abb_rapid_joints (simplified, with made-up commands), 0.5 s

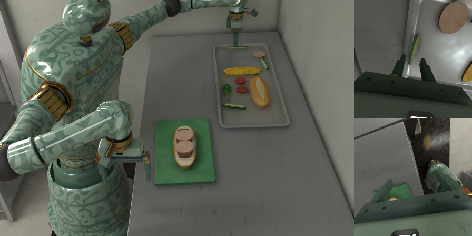R joints 141 73 -104 116 -119 127 -110, 454 -362 958, 0 0 -100, -95 -31 0, 110. L joints 120 76 -102 58 129 -113 36, 495 653 860, -1 0 -100, 29 -96 0, 37. Torso joints 164. Base. Camera 918 -1048 1774, -32 73 -61, 93 36 -6
T_ROB_R: MoveAbsJ [141.1,73.3,-104.4,115.6,-118.9,127.4,-110.4], v10, fine, tool0;
T_ROB_R: g_MoveTo 110.0;
T_ROB_L: MoveAbsJ [120.2,75.8,-101.9,58.2,129.3,-112.8,36.2], v10, fine, tool0;
T_ROB_L: g_MoveTo 37.0;
Set_torso [164.1];
Set_base [0.0,0.0,0.0];

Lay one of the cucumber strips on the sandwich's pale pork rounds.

T_ROB_L: MoveAbsJ [119.8,75.5,-101.9,57.9,128.8,-112.0,35.6], v10, fine, tool0;
T_ROB_L: g_MoveTo 9.0;
